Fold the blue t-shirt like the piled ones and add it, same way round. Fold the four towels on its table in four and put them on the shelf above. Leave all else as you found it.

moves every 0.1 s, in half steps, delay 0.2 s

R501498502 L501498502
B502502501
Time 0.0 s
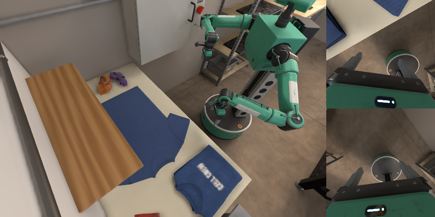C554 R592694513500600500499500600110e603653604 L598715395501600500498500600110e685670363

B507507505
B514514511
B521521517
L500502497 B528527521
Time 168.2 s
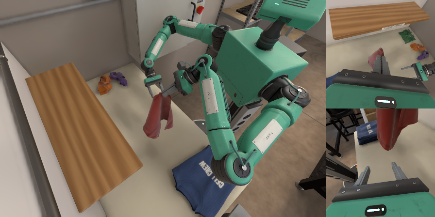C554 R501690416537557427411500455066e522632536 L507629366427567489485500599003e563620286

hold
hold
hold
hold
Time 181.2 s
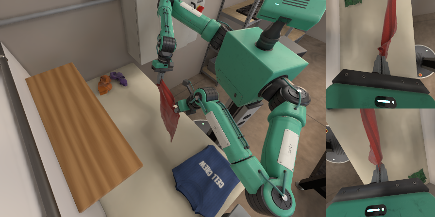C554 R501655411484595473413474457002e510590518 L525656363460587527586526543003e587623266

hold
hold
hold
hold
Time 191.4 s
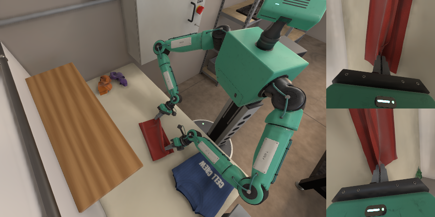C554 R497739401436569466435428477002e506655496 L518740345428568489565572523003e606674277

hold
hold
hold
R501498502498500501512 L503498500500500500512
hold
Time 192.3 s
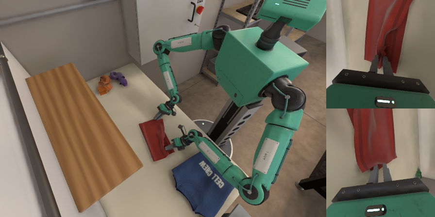C554 R496739401436569466435428477014e506655496 L519740345428568489565572523015e607674277

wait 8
R514498505504500492500 L514498502503500493500
R525498511507500485500 L527498507507500485500
R529498513507500483500 L533498508509500481500
R529498513509500481500 L531498509507500483500
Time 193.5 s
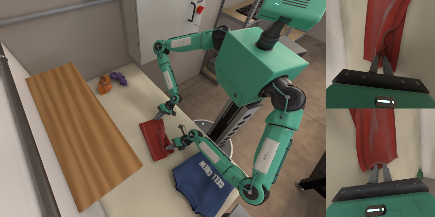C554 R499739402440573468431432475014e506654497 L522740345432572490569568524015e607673276

R528498512509500481500 L529498509507500483500
R528498512509500481500e490480497 L527498507509500481500
R527498513509500481500e490478497 L528498505509500481500
R524496510509500481500e492480499 L527496507509500481500
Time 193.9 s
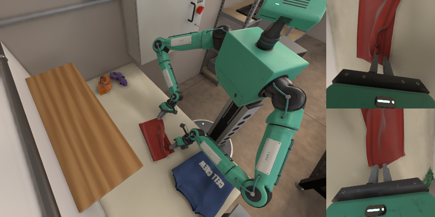C554 R505739405450582472423444472014e504650497 L528740347442581495577557528015e607670274

R523494508507500483500e492480499 L524494510507500483500
R520490508507500483500 L520492510507500483500
R516482508507500483500 L515482511507500483500
R515474507507500485500 L513472511507500485500
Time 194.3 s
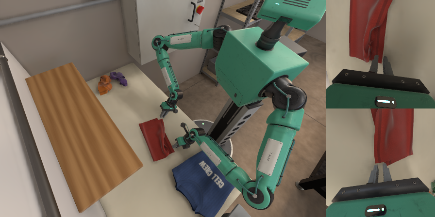C554 R509738407462590477416456469014e503646497 L533739349453588500584544531015e606668273

R512468506506500488500 L510466510506500488500e481478494
R511466505505500489500 L509468509505500489500
R507464503504500492500 L506466508503500490500
R507466503503500493500 L505466506501500492500
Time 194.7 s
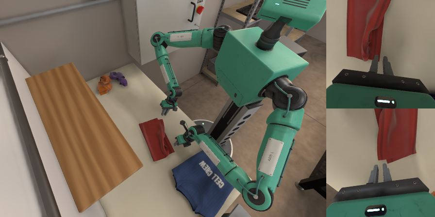C554 R511733408470593481412465467014e502642497 L535734350461592503587536533015e604665271

R504466502503500493500 L504464505503500493500
R501468502503500493500 L502468506503500493500
R501478502502500496500 L500478503502500496500
hold
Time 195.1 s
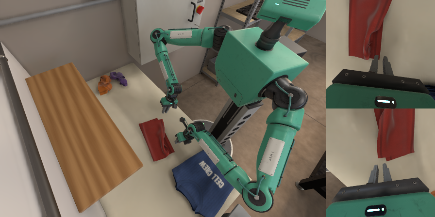C554 R512724408475595483410471466014e500636499 L535726352467594505589529534015e601661270

hold
L503500500
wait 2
R488502497502498496504 L496502491501498494503
R471504494504498492507 L489504481500498490507
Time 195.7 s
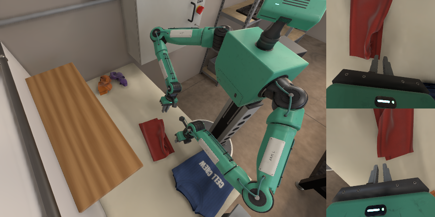C554 R512724408476596484410472466014e500635499 L535725352468594506590528534015e601660270

R465506493505498489500 L485506479502496489500
R466510495506496488505e492484486 L486506481502496489504
R468510493506496488500e492486481 L489508481502496486500
R470512492505496489504e493492480 L489512481502496486505
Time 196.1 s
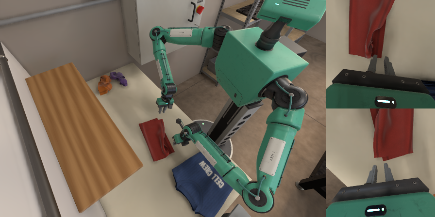C554 R505726407484598487409480463026e499632497 L532727348475597506591521536026e600658270

R472518495506496488500 L488518484501494484500
R473522497507494485506 L489520485501494484506
R480526497508494484500 L492526486502494482500
R486530498508496484500 L495530489502494482500
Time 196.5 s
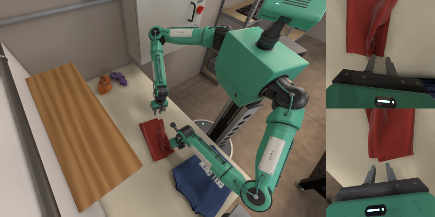C554 R499729406494599491409491460036e498631492 L529730344486599507591510540037e597658271

R493534497505496489500 L498532497501496487500
R497536500502498496500 L500536500501498494500
R503536500502500499500 L501538502
R504534499 L503534500
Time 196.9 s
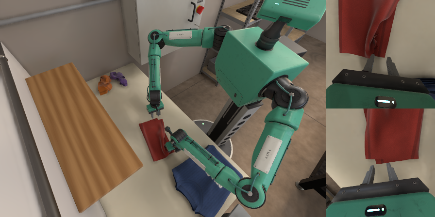C554 R496737405502600495410500457036e498635488 L528738342496600508590500543037e594661274

R503522500 L503520500500500500500
hold
L501500502
hold
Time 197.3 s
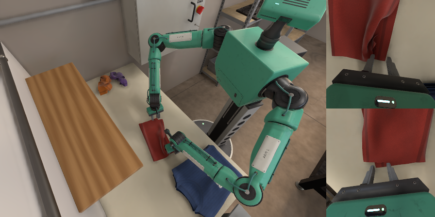C554 R497742405503600496410500457036e498638486 L528743342496600508590500543037e594663275

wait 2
R500500503
R499502506
hold
R502500503498498501500
R501498502
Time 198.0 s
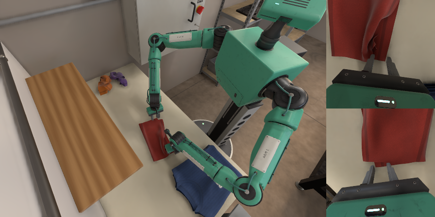C554 R496742405502600495410500457036e498639487 L528743342496600508590500543037e594663275

R501498502500500500500
hold
hold
R502500499 L503500500
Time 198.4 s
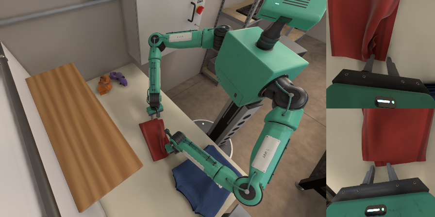C554 R496742406502600495410500457036e498639487 L528743342496600508590500543037e594663275

R502504499 L501502502
R503506500 L501504502
R501504502 L501504502
R501504502 L501504502
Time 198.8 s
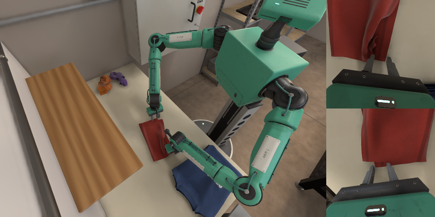C554 R496743405502600495410500457036e498639487 L528744342496600508590500543037e594663276

R503504500 L501504502
R503504500 L503504500
R503504500 L503504500
L500504500
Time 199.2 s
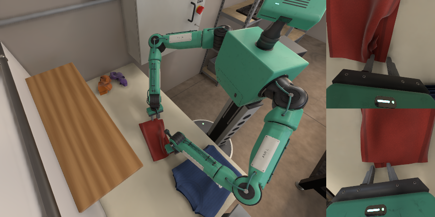C554 R496744405502600495410500457036e498640487 L528745343496600508590500543037e594664276

R503504500500500500494 L500504500500500500495
R500506500 L500504500
R500504500502500499490 L500504500499500498490
R500504500 L499504498
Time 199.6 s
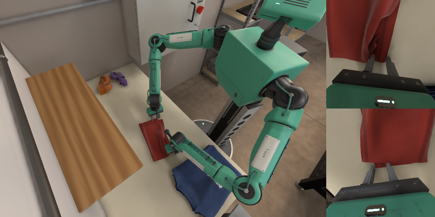C554 R496744405501600495410499457030e498640487 L528745343496600508590501543032e594664276

R500504500500500500495 L499504498502500499496
R500504500 L497504500
R500504500500500497495 L500504500502500499495
R497504500 L499504498
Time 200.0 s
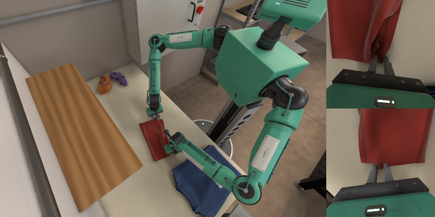C554 R495744405501600495410499457020e498640486 L527745342496600508590501543020e594664276

R498504501500500500495 L499504498499500498495
R497504500 L497504500
R500504500502500499497 L499504498502500499497
R499504498 L499504498
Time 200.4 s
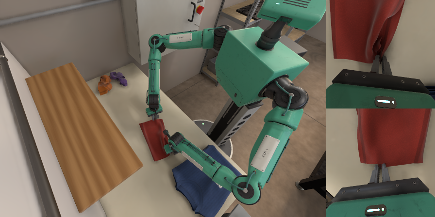C554 R495744405502600495410499457009e498640486 L527745342496600507590500543009e593664277

R497504500 L499504498500500500495
L499504498
R500504500 L499504498
R500504500 L499504498
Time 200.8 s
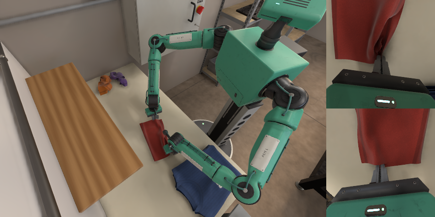C554 R494744404502600495410500457003e498640485 L526745342496600508590500543003e593664277

hold
hold
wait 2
R496480498498498504500 L496480498498498504500
R491454494494498509500 L491454494496496508500
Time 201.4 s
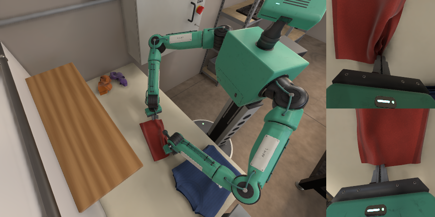C554 R494744404502600495410500457003e498640485 L526745342496600508590500543003e593664277

R487438492494498512500 L487438492495496511500
R488438494495496511500 L488438494495496511500
R484440495495498511500 L483440493495498511500
R481442494494500509500 L480442492497500510500
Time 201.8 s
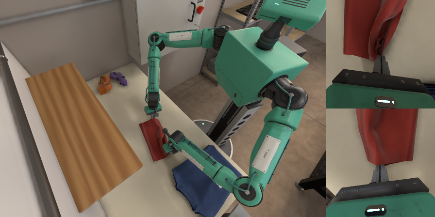C554 R491735403496600492411493455003e498634489 L523736340490599505589507545003e594660274

R477442492494500509500e498470514 L475442493497502510500
R477444492494500509500e497468510 L473444493498502511500
R475444493494502509500e498470511 L471444491497502512500
R474444494493502510500e500474510 L471446491497502512500
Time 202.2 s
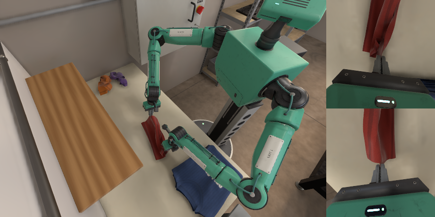C554 R487723401489599488412485455003e497628492 L518724338483598502588514544003e593655272

R473446493493500510500e501478512 L470444492498502511500
R471446494493500507500e500474507 L468444493498500511500
R471446494494502509500e500476507 L468444493497500512500
R471446494494502509500 L471446494495502511500
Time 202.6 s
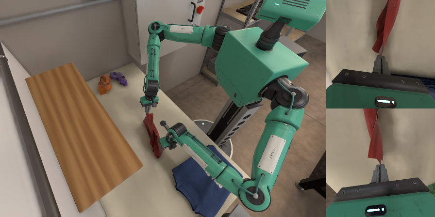C554 R482712400483597483413477457003e497624495 L512714337475597501588522543003e591651271

R474446494494500509500 L471444494497502510500
R472444495494500509500 L471444494498502511500
R475444496494500509500 L472444495498500511500
R475442496496500508500 L475444496497500510500e484472499
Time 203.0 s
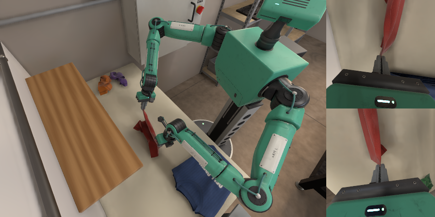C554 R474700398476595479414469459003e498617498 L505700335467594499586530542003e589645270

R478442496496500508500 L476442498497500507500
R475442496496500508500e501472502 L476442498497502507500
R476444498495500506500 L476444498499502508500
R476444498495500506500 L476442498497500510500
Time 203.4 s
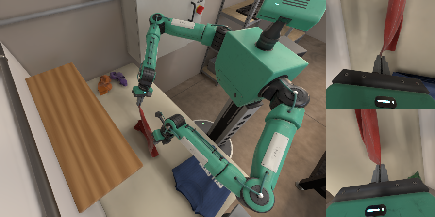C554 R469687397471592476416463460003e499612500 L499689334461592498584536541003e586640270

R474444499496498508500 L476444498497500510500
R470442497496500508500 L473444497497500510500
R468446496496500508500 L469446495499500508500
R466448495496500508500 L466446495497502510500
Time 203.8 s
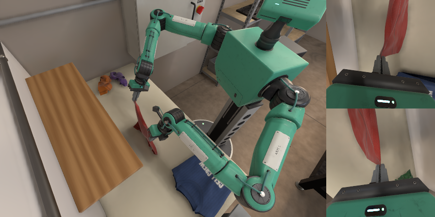C554 R463676397466590472419457461003e499608502 L493677333455589496582542539003e583635270

R464450494496500508500 L464450494497500510500
R460452492497500510500e499482491 L461452494497500510500
R457456492495500511500e497484485 L457456492497500510500
R459460490496500508500e497490490 L460462492496500508500
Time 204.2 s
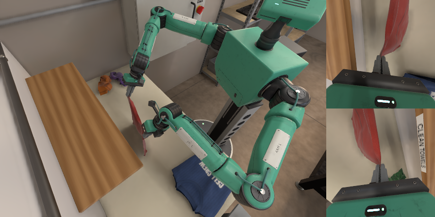C554 R455665396461587470421452462003e500604501 L485666332450586495579548538003e579631272

R475476496496500505500e496498488 L475474496496500505500
R492490499 L493490497498500504500
hold
L504498499
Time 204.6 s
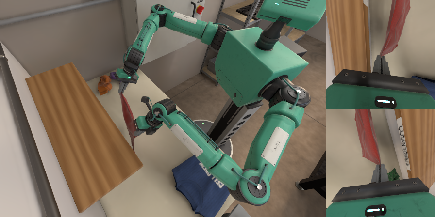C554 R447659394457584467423447464003e499602500 L477660330446584493577552537003e576628274

hold
hold
hold
hold
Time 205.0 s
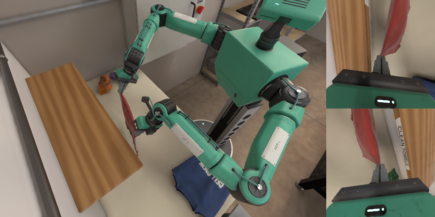C554 R448659394457584467424447464003e499603500 L478660330446584493576553537003e577629274

hold
hold
hold
hold
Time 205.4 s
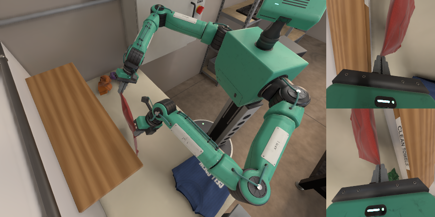C554 R447659394457584467424447464003e499603500 L478660330446584493576553537003e577629274

hold
hold
hold
hold
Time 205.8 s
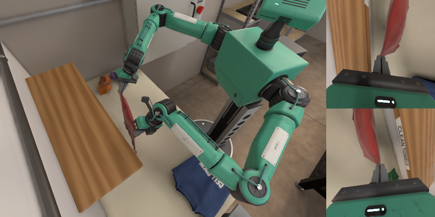C554 R447659394457584467424447464003e499603500 L478660330446584493576553537003e577629274

hold
hold
hold
hold
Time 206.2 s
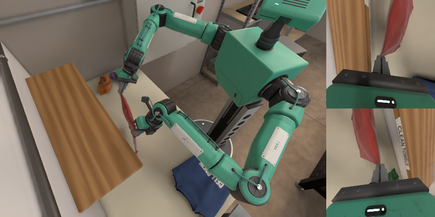C554 R447659394457584467424447464003e499603500 L478660330446584493576553537003e577629274

hold
hold
hold
hold
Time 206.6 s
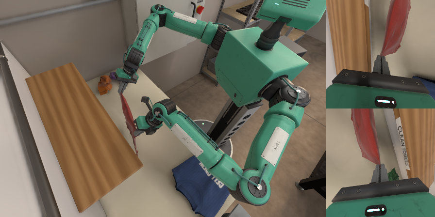C554 R447659394457584467424447464003e499603500 L478660330446584493576553537003e577629274

hold
hold
hold
hold
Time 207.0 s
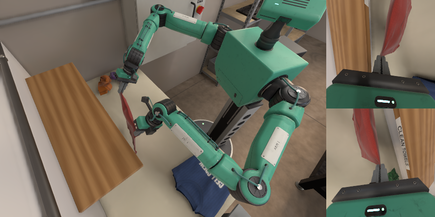C554 R447659394457584467424447464003e499603500 L478660330446584493576553537003e577629274

hold
hold
hold
hold
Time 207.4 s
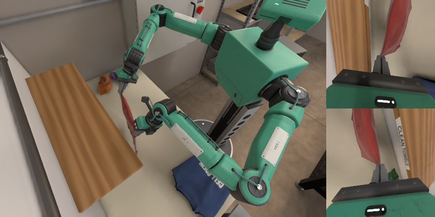C554 R447659394457584467424447464003e499603500 L478660330446584493576553537003e577629274

R506518501502500499500 L505518504502500499500
R510540503503500498500 L509538506500500497500
R516548505503500498500 L515548507500500497500
R520542508502500496500 L520542510502500496500
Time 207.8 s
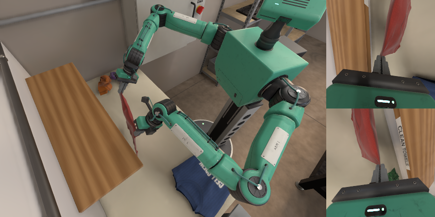C554 R448661394458585468423448463003e499604500 L478663331446584493577552537003e577631274

R529536513 L531536515
R537530517500500497500 L537528517502500499500
R541526520500500497500e505506514 L540526518500500497500e511512495
R540524518502500496500 L540526518502500496500e509510496
